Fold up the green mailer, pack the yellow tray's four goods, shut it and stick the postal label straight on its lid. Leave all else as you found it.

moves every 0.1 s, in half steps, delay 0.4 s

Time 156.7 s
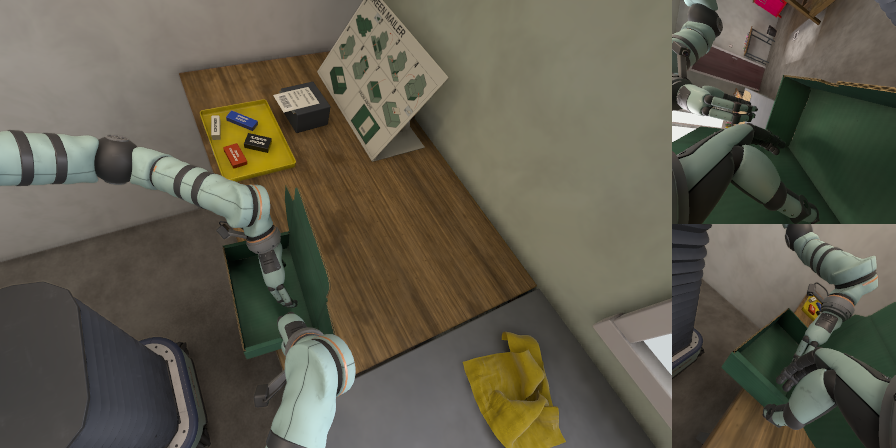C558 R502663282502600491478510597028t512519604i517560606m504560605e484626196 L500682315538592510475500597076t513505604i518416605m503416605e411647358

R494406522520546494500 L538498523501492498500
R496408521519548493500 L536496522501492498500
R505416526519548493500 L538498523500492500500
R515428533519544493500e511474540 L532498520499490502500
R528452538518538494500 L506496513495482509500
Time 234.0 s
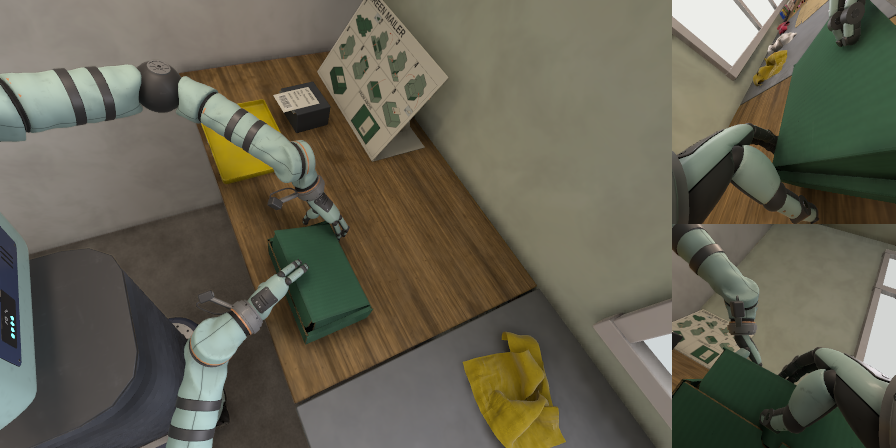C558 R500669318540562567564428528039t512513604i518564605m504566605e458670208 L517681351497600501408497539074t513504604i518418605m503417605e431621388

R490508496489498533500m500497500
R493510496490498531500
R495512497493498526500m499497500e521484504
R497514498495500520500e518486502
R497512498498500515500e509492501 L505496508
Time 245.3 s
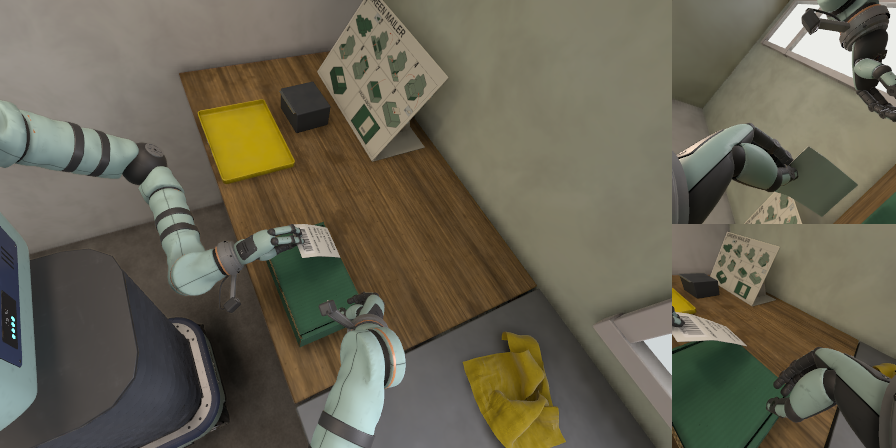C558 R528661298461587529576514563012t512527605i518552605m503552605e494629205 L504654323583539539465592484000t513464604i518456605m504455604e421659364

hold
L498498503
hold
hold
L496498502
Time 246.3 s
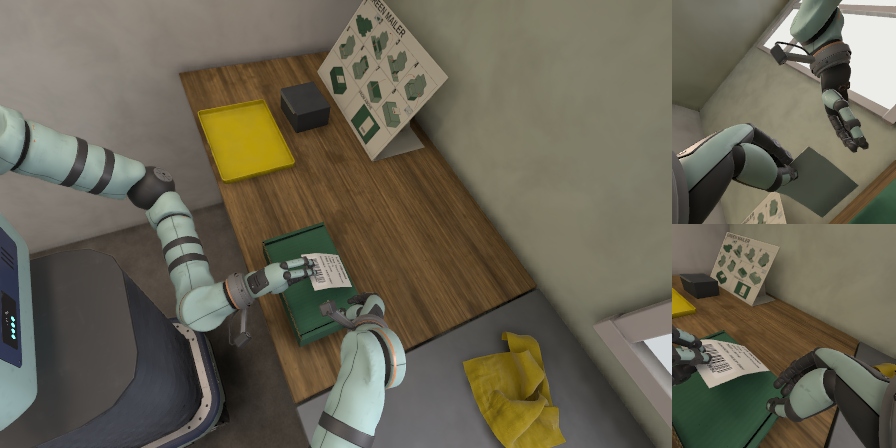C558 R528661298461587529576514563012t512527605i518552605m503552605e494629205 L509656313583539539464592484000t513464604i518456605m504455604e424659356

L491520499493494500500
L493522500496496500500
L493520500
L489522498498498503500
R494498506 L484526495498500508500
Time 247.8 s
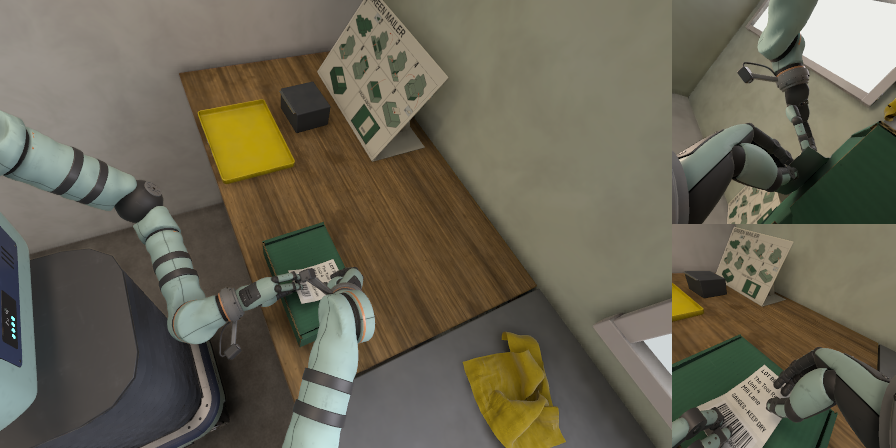C558 R520670316460587528576514563012t512527605i518552605m503552605e495635219 L504672311577551538456586475000t513464604i518456605m504455604e418666351

R498510499
Rm500502502 L499496502
hold
hold
Rm500504503 Lt501496499i499504499
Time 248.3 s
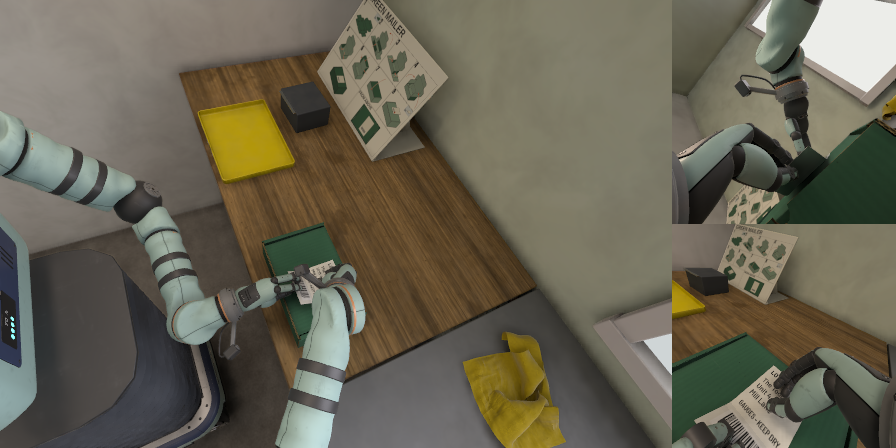C558 R519674318461587529576513563011t512527605i518552605m504549603e494638220 L503672311577551538455586475000t513464604i518456605m504455604e417666351

Rm499505504 L499494502t500499500i500501500m500501500
Rm499506504 Lt500501500i500499500m500499500
Rm499507504 Lt500501500m500498500
Rm499508504 Lt500502500i500498500m500498500
Lt500503500i500497500m500497500
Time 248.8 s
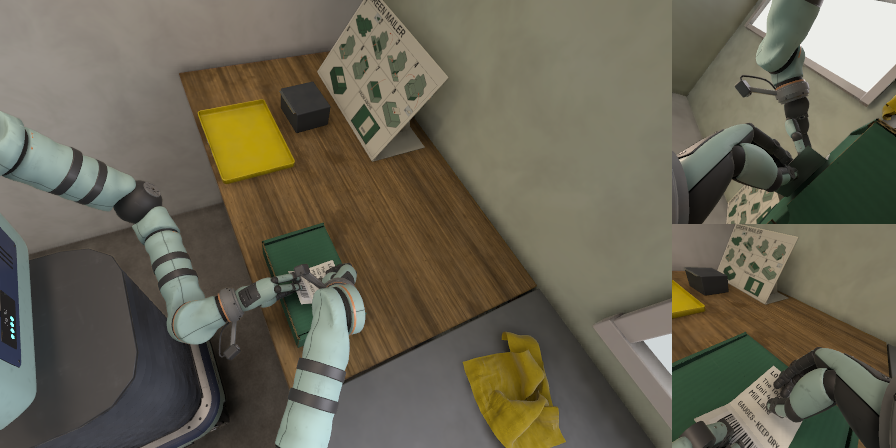C558 R519674318461587529576513563011t512527605i518552605m504549603e494638220 L503672311577551538455586475000t513465604i518456605m504455605e418666351

Rm499509505 Lt500507500i500493500m500494500
Lt500509500i500493500
Rm499510505 Lt499509500
Rm499511504 Lt499508500i500497500m500498501
hold
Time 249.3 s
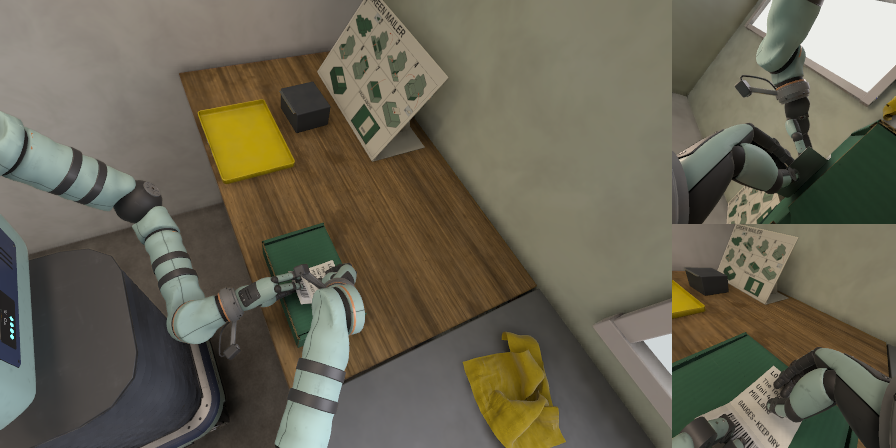C558 R519674318461587529576513563011t512527605i518552605m503549604e494637220 L503672311577551538455586475005t513469604i518452605m504451604e418666351

Rm499512504
hold
Rm499513505 Lt500500501
Lt500499501
Rm499514505 Lt500498501
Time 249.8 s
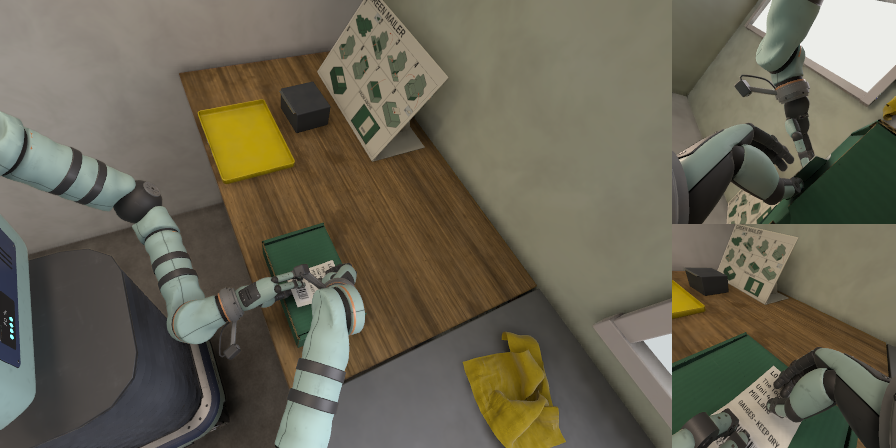C558 R519674318461587529577513563011t512527605i518552605m503549604e494637220 L503672311577551538455586475020t513479604i518446605m504446605e418666351

Lt500497500
Rm500515505 Lt500497500
L496498500
L490496496t500498500
Rm499515505 L487494494
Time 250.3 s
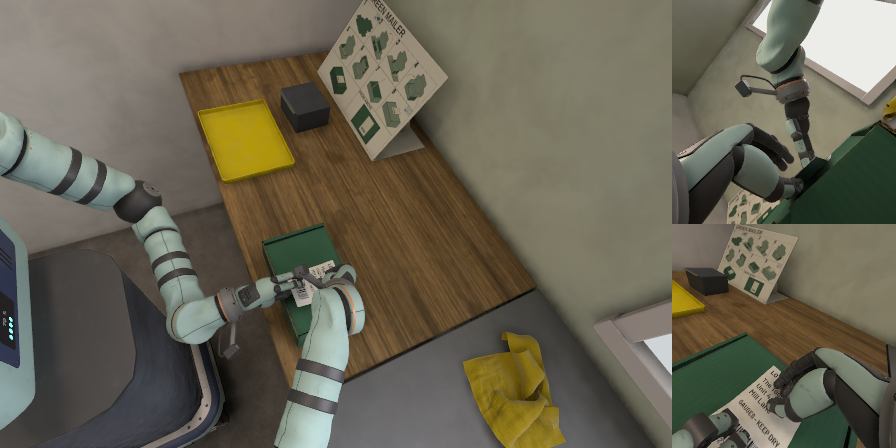C558 R519674318461587529577513563012t512527605i518552605m503550605e494637220 L503672311577551538455586475019t513478605i518446605m504446605e418666351

Rm499516505 L484494492t500498499
L472490488
Rm498517505 L458486484
R498508499m498517505 L449484506e476510520
L445480539t500501500e469504551
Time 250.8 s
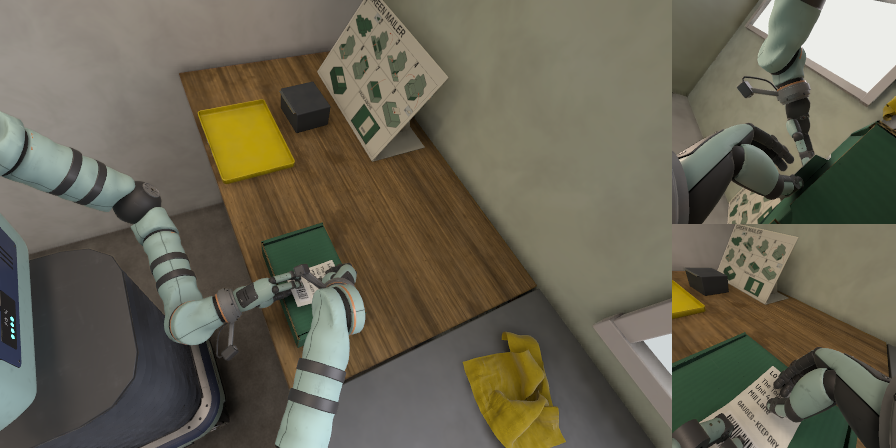C558 R519674318461587529576514563011t512527605i518552605m504550604e494637220 L502672311577551538455586475017t513476605i518446605m504446605e417666351

L444478564e458500568
L446476577e453494577
L447474582e449488579
L448474581e447482578
Rm498514505 L463482557
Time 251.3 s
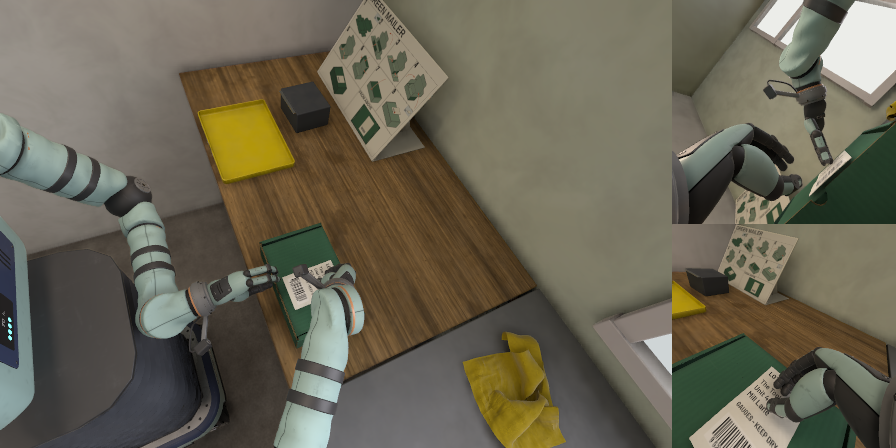C558 R519673318461587529576513563013t512527605i518552605m503553605e494637220 L488667316577551537455586475016t513475604i518446605m504446605e408669360

L485490524
R498510499499498502500
hold
Rm499513505
hold
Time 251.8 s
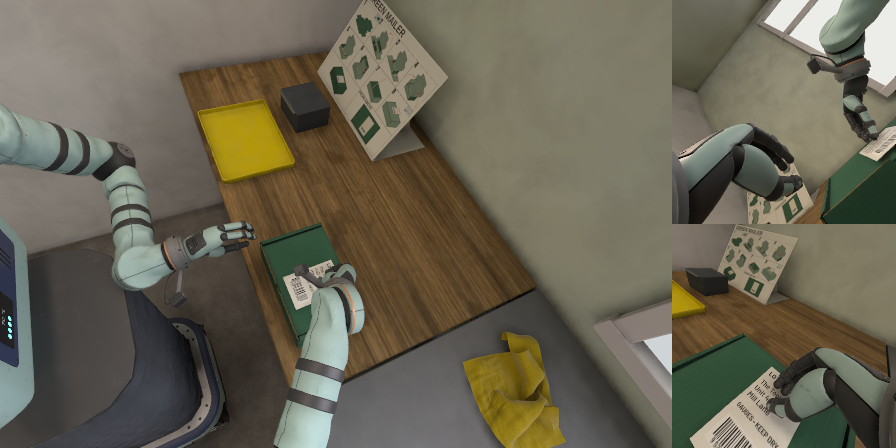C558 R519673318461588529577513563013t512527605i518552605m503553605e494637220 L477662332577551537455586475016t513475604i518446605m504446605e398665375

R498498499
R497484498
R484478492
R464478482500498500500m500504501
R455488477m501493498
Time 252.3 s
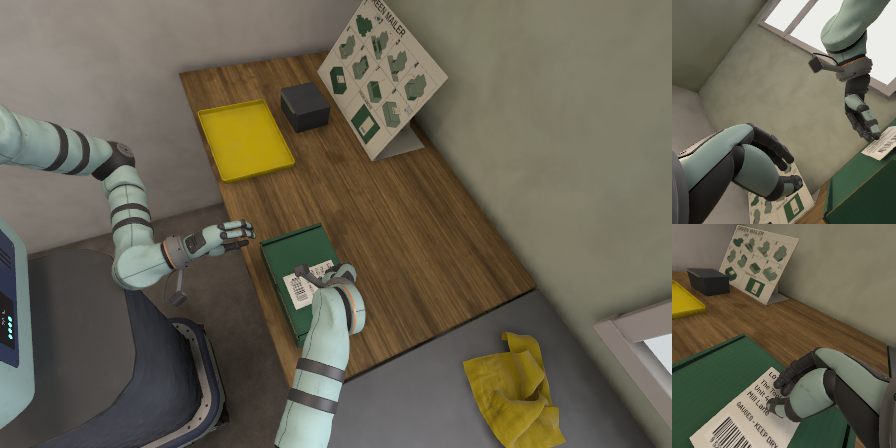C558 R519673318461587528576513564014t512527605i518552605m503555607e494637220 L477662332577551538455586475016t513475604i518446605m504446605e397666376

R457506478m501490497
R471520487m501490497
R489528495m500493497
R497520501
Rm500499499
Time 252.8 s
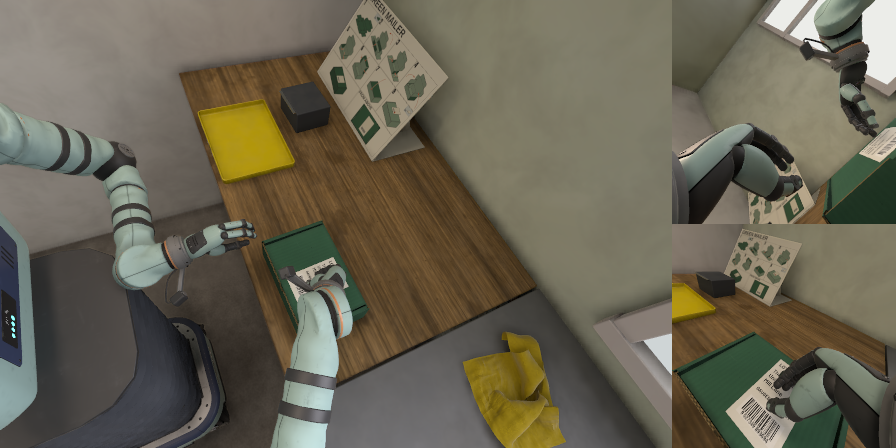C558 R512670314461588528576513564017t512527605i518552605m503561609e494636215 L477662332577551538455586475016t513475604i518446605m504446605e397666376

R498494499
R497478498m500503502
R487472494m500502501
R472476488
R466490484
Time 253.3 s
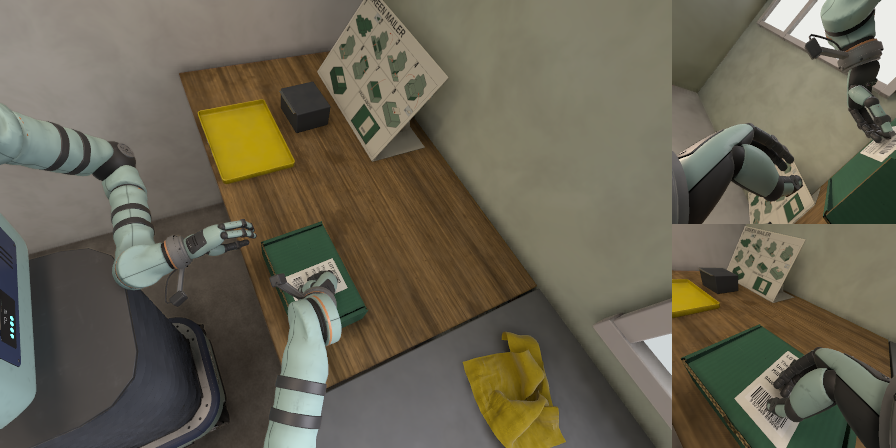C558 R509674313460587528575514564012t512527605i518552605m504551604e492638213 L477662332577551538455586475016t513475604i518446605m504446605e397666376

R464506482
R474520489
R490528496m500499500
R497520501
hold
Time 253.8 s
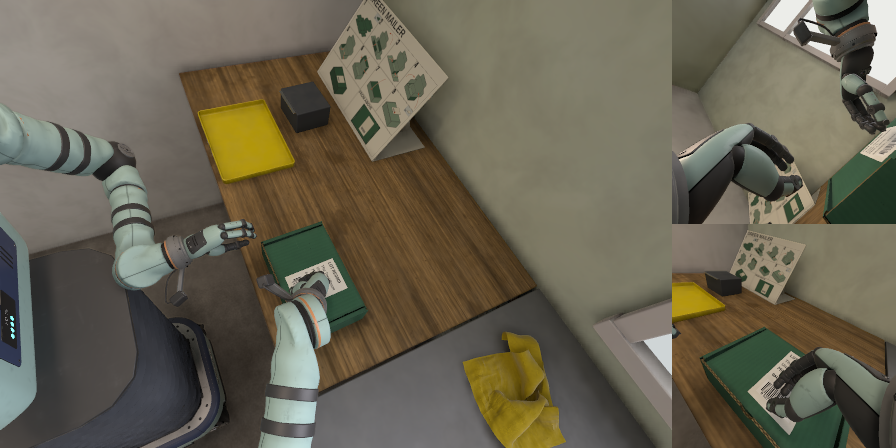C558 R503671310461587528576514564013t512527605i518552605m504552605e492637209 L477662332577551538455586475016t513475604i518446605m504446605e397666376

R498484499m500503502
R498458499
R498456499
hold
R497494501
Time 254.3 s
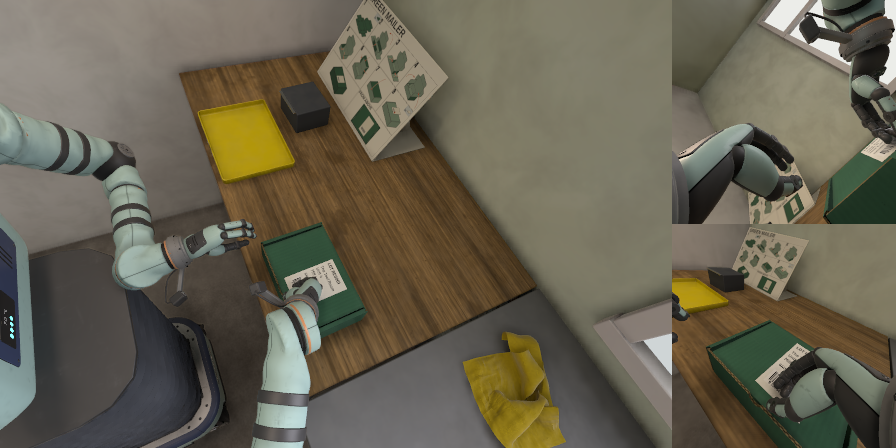C558 R502673309460587528576514564012t512527605i518552605m504551605e491639208 L477662332577551538455586475016t513475604i518446605m504446605e397666376

Rm500500499
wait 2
R520480468t500497500i500503500m500503500
R541464434t500491500i500508500m500509500
R547460423t500486500i500514500m500514500
R547460423t501483500i500517500m500516500e489464446
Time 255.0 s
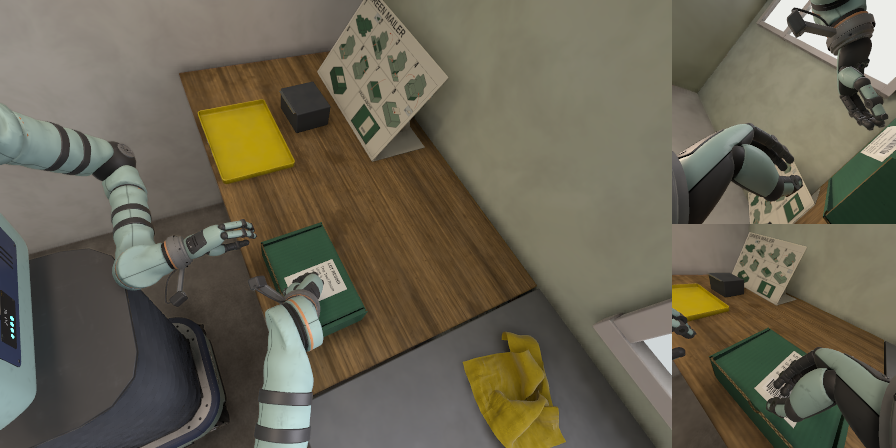C558 R502668309460587528575514564012t512527605i518552605m504552605e492636208 L477662332577551538455586475016t513475604i518446605m504446605e397666376

R549460424t501485500i500514500m500514500e486466449
R548460426e486464454
R548462426
R545464431
R524476456
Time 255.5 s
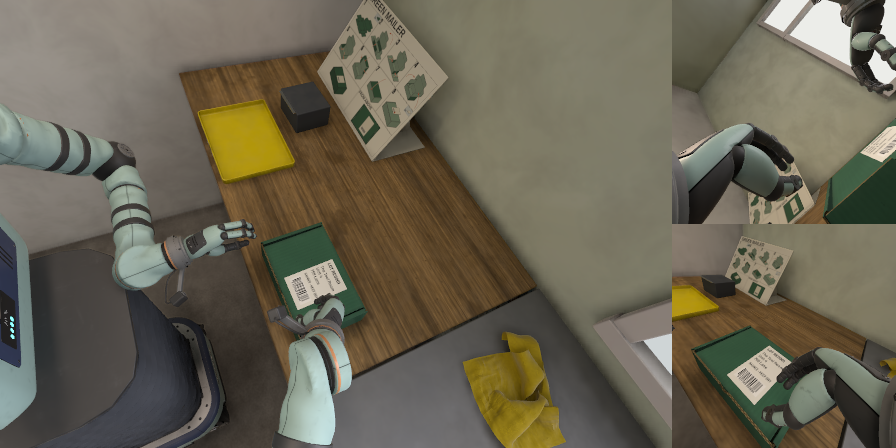C558 R513659292460587528576514564044t513512605i518568606m504568605e490625192 L477662332577551538455586475016t513475604i518446605m504446605e397666376

hold
hold
hold
hold
hold
